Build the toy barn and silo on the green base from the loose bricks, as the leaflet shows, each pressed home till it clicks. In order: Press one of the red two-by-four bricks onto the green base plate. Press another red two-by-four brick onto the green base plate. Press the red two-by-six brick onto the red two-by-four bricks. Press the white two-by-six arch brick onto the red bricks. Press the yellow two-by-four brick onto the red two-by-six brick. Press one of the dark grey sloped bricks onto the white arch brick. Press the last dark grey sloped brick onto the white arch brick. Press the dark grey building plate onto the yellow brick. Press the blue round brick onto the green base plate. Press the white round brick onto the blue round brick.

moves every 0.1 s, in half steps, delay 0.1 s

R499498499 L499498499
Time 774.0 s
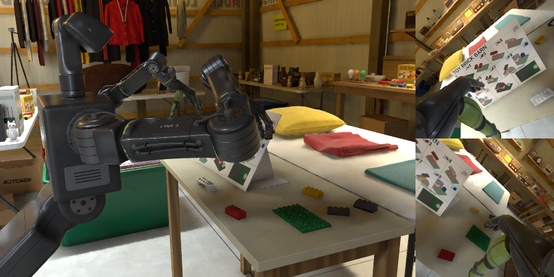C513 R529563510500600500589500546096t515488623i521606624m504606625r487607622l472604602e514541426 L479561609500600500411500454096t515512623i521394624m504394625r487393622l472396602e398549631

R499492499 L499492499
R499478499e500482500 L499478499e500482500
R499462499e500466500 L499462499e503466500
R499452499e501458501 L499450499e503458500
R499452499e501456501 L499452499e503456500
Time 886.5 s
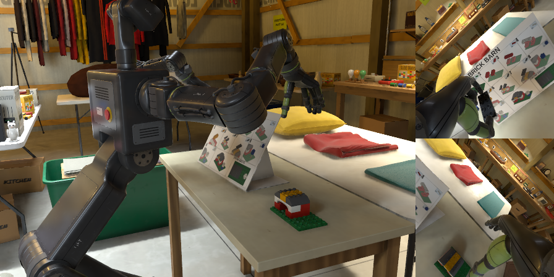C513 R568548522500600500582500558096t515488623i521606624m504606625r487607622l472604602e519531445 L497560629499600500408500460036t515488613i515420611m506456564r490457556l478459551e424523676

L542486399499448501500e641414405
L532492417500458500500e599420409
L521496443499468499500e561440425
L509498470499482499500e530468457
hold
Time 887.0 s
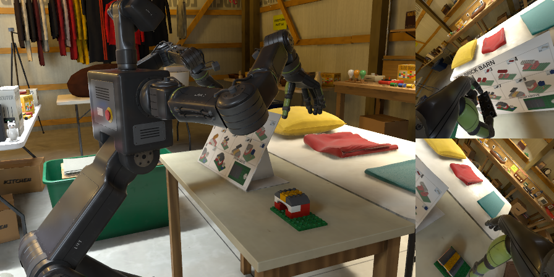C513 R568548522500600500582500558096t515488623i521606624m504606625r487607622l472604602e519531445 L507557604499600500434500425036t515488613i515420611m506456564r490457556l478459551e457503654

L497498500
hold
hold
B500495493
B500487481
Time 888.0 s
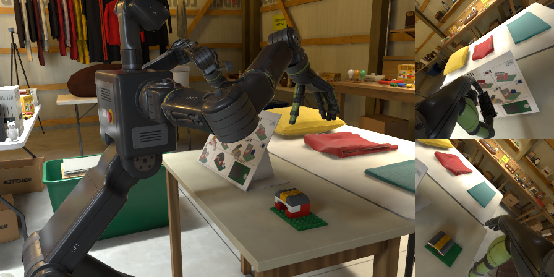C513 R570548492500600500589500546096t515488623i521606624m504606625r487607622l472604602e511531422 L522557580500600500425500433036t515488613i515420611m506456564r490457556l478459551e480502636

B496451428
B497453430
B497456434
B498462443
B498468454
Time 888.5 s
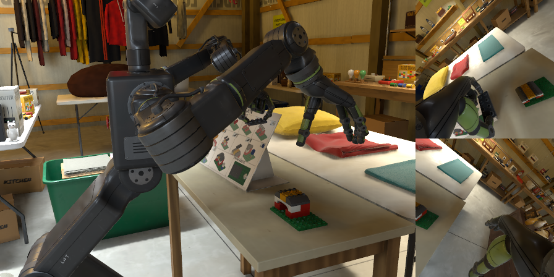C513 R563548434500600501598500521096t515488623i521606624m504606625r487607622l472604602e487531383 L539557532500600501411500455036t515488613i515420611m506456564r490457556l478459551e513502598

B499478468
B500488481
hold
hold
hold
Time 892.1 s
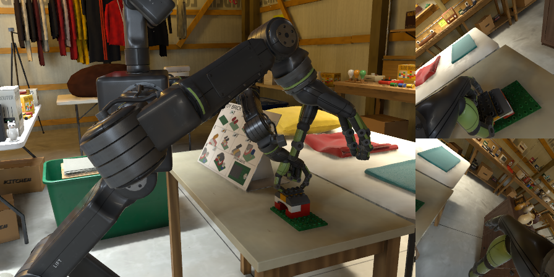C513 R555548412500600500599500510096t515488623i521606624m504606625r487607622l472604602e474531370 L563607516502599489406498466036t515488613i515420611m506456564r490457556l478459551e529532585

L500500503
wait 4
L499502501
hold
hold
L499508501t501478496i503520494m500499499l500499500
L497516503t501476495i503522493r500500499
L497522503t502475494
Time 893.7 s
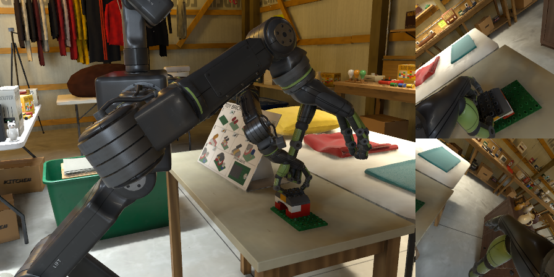C513 R554548412500600500599500510096t515488623i521606624m504606625r487607622l472604602e474531370 L563608516502599489406499466037t516489611i516420611m506455563r490457556l478458551e529534585

hold
L499512501t500487499i501511498
L497496503t500499500i500500501
L499492501t500502503i500498504
L499490501t499505506i500498506e500488500
L496488502t499505508i500494509m500501503r500501502l500501501
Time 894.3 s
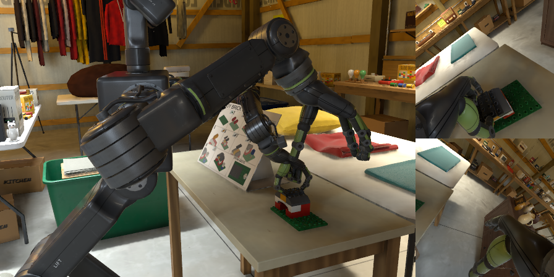C513 R555548412500600500599500510096t515488623i521606624m504606625r487607622l472604602e474531370 L563608516501599489406497466038t515490612i516420612m506455563r490457556l478458551e529533585

L496488502t500502505i500495507m500501506r501503503l501502505
L499482501t500500503i499496504r500502506l501501503
L499478501i499499501m500500506r500501503l501502504
L499470501m500500505r500500502l501502503
L499468501m500501505r500500502
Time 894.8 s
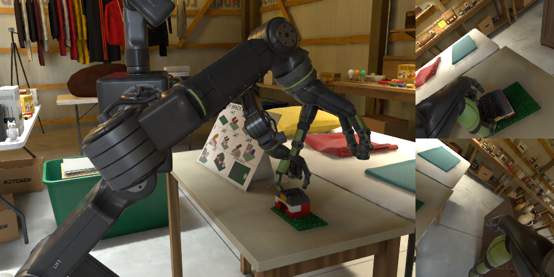C513 R555548412500600500599500510096t515488623i521606624m504606625r487607622l472604602e475532370 L563604516502599489406498466045t515494620i515413621m506456569r490460561l478460555e529530585

L499480501l500500502
L499492501r500500502
Lr500500502l500500501
Lr500500502l500500501
Lr500500502
hold
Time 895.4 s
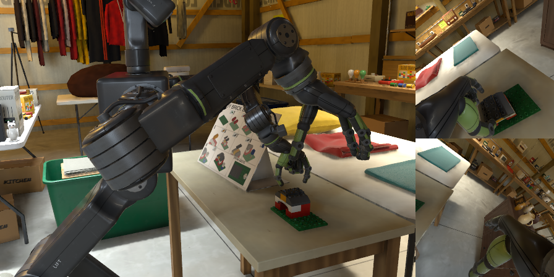C513 R555548412500600500599500510096t515488623i521606624m504606625r487607622l472604602e475532370 L563600516501599489406498466044t515494620i515413621m506457574r490460565l478461559e528528586

L496498502r500500501
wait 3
Li500499500m500500501
Lt501504502i502494502m499499512
Lt501510504i505491504m499490532
Lt501514503i506488503m499461546
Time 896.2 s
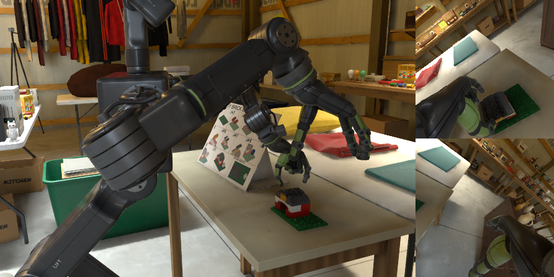C513 R555548412500600500599500510096t515488623i521606624m504606625r487607622l472604602e475532370 L563600516501599489406498466046t515495621i515411622m506457577r490460566l478461559e528528586

Lt500513501i506490502m501441537
Lt501508499m501456517
Lt499504499i503496499m501475501
Lm501489499
Lt499501500
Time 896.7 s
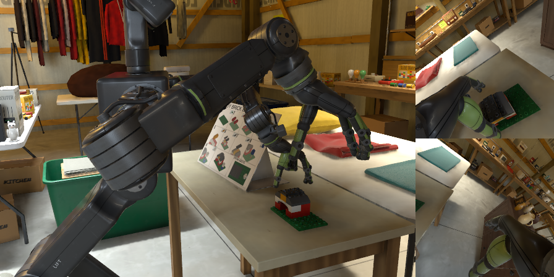C513 R555548412500600500599500510096t515488623i521606624m504606625r487607622l472604602e475532370 L563600516501599489406498466096t516511623i523397625m506401625r490460566l478461559e528528586

hold
L499490501t500485501i500509500m500512500
L496464502503500500500t500488501i500511500e499474499
L493436502506500500500t500486501i500511500m500512500e497456494
L487410499506500500500t500488500i500510500m500512500e493440493
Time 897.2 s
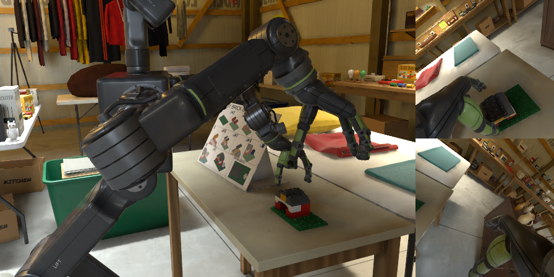C513 R555548412500600500599500510096t515488623i521606624m504606625r487607622l472604602e475532370 L563597516501599490406498466082t515501624i524405626m507404625r490460566l478461559e528526586

L477392498504500501500t500487500i500512500m500512500
L467388499506500503500t500489500i500511500m500512500
L458392501507500501500t500499500i500501500m500501500
L443400498507502501500t501490499i500504499m500505499r500500499l501499499e479434493
L436416497t500497500i500504500m500504500r500500501l501500500e477438492
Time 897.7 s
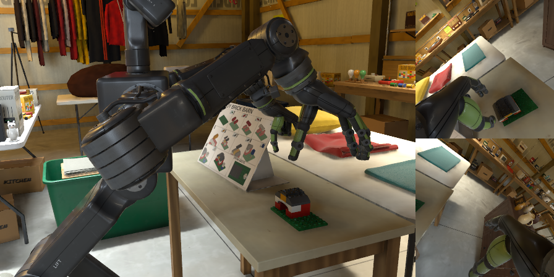C513 R555548412500600500599500510096t515488623i521606624m504606625r487607622l472604602e474531370 L556570516501600495406499466052t515487625i524419626m507419625r490460566l478461559e525509586

L436446497504500501500t500497500i500505500e486458486
L449472498507500501500t500492499i500505500m500504500r500500499
L475490501t499500500i500501500m500501500r499500500
Lt500501500r499500500
Lr500500501
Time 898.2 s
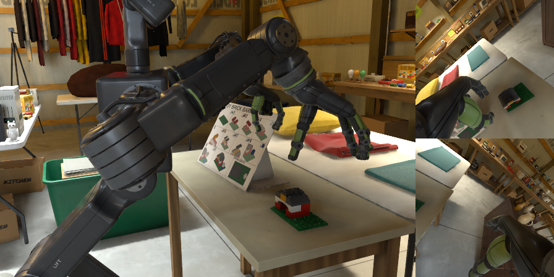C513 R555548412500600500599500510096t515488623i521606624m504606625r487607622l472604602e475531370 L543557515501600500406501467039t515478624i524425625m506424625r490460566l479461559e521499583

Lt500502500
hold
hold
B499504503
B498512510
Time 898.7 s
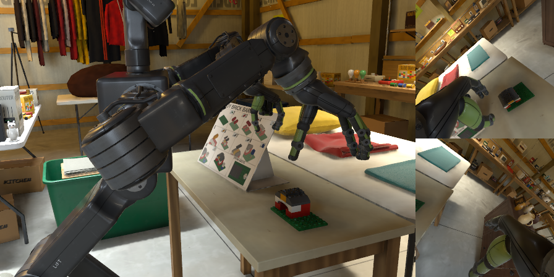C513 R555548412500600500599500510096t515488623i521606624m504606625r487607622l472604602e475531370 L543557515500600500406500467044t515483624i524424625m506424625r490460566l479461559e521499583

B496523520
B494533528
B492543536
B491550542
B489556547
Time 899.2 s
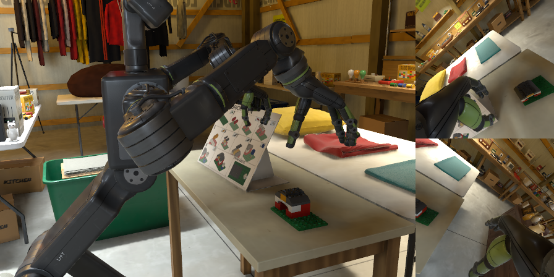C513 R559548440500600500598500520096t515488623i521606624m504606625r487607622l472604602e482531386 L536557541500600500410500457044t515483624i524424625m506424625r490460566l479461559e509499604

L497498497 B488561551
B487563554
B486565556
B486565556
B487563554
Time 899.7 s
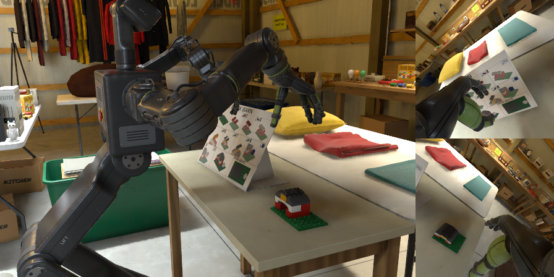C513 R557548495500600500592500539096t515488623i521606624m504606625r487607622l472604602e492531426 L515557590500600500420500440044t515483624i524424625m506424625r490460566l479461559e477499644

B488560551
B490554546
B491547540
B492539534
B494530525
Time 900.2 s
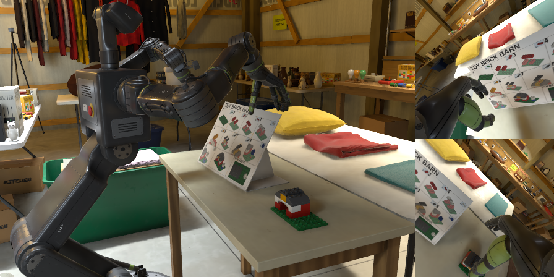C513 R546548543500600500584500555096t515488623i521606624m504606625r487607622l472604602e494531465 L488557629500600500432500427044t515483624i524424625m506424625r490460566l479461559e440499676

B497520517
B499509508
hold
hold
hold
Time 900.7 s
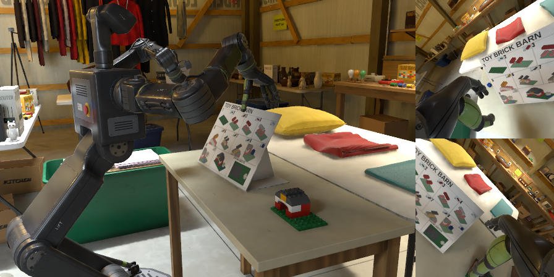C513 R542548554500600500581500558096t515488623i521606624m504606625r487607622l472604602e493531476 L480557637500600500435500424044t515483624i524424625m506424625r490460566l479461559e428499685

hold
hold
L491500530500508500500
R499498499 L488502558500518500500
L489508587500528500500
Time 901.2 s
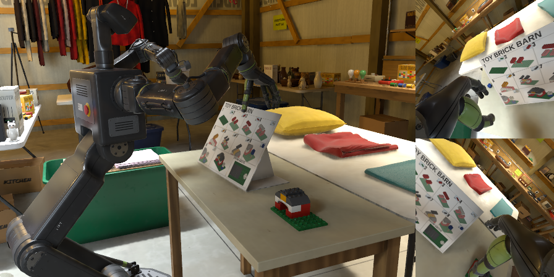C513 R542548553500600500581500558096t515488623i521606624m504606625r487607622l472604602e494531476 L480557641500600500432500427044t515483624i524424625m506424625r490460566l479461559e426500687

L495516606500534500500
L508530616499538499500e394558564
L524542611499542499500
L539554601501542499500
L551566591501538499500
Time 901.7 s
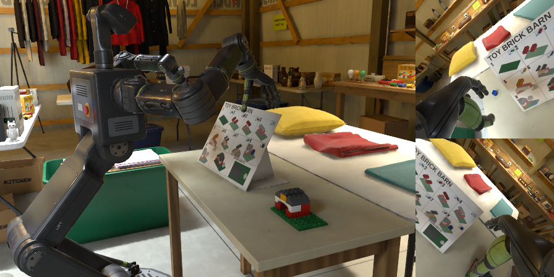C513 R542548553500600500581500558096t515488623i521606624m504606625r487607622l472604602e493531476 L483565669500600499411499455044t515483624i524424625m506424625r490460566l479461559e401514704

L561576578501534499500
L566584564500532500500e524542501
L565594551499528499500e537544496
L562600540500524497500e547552492
L550608529500518497500e548554491
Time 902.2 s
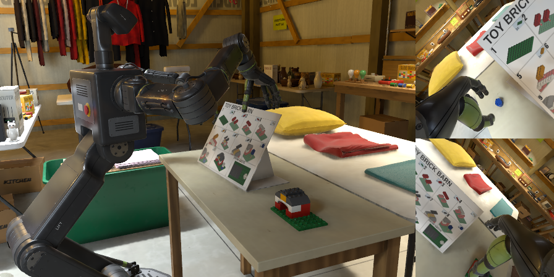C513 R542548553500600500581500558096t515488623i521606624m504606625r487607622l472604602e493532476 L500588688499600499401499483044t515483624i524424625m506424625r490460566l479461559e402528706

L539606518500512497500
L523586508501508499500
L510562501
L503530497
L500508497
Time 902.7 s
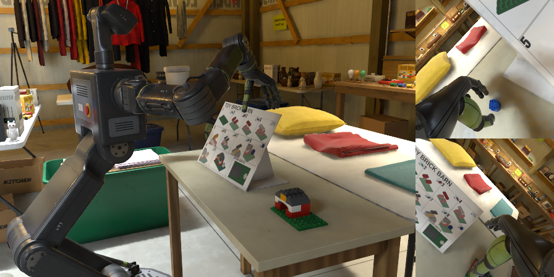C513 R542548553500600500581500558096t515488623i521606624m504606625r487607622l472604602e493532476 L507612692499600500400499492044t515483624i524424625m506424625r490460566l479461559e411540703

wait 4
L499498499
hold
hold
hold
L501504499499500499500
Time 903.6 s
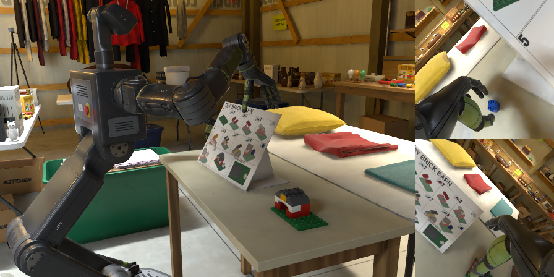C513 R542548553500600500581500558096t515488623i521606624m504606625r487607622l472604602e493532476 L507612691500600500400500492044t515483624i524424625m506424625r490460566l479461559e411541703

L504512496
L503522497
L500528500
L499526501
L497518500
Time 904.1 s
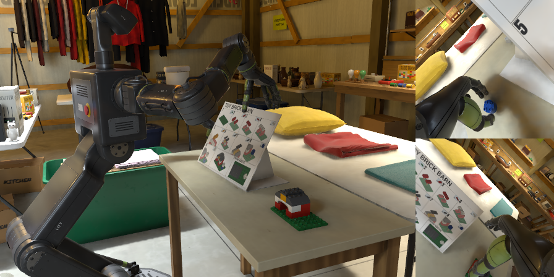C513 R542548553500600500581500558096t515488623i521606624m504606625r487607622l472604602e493532476 L508617691500600500400500492044t515483624i524424625m506424625r490460566l479461559e413544702

L497508500
hold
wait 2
L499500501t500495500i500505500m500505500
L499502501
L497502500t500495500i500505500m500505500
